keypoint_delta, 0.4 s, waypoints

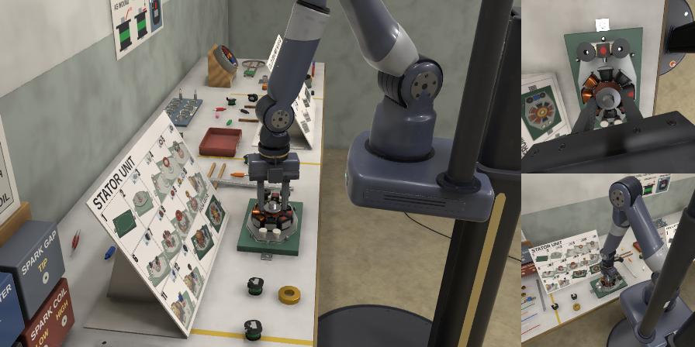R 38 615 1044, 1 100 0, 100 -1 9, 42. Base. Camera 1483, 1 46 89, 100 -2 0

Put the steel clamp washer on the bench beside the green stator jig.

R501497500505500500493500499 B500500500
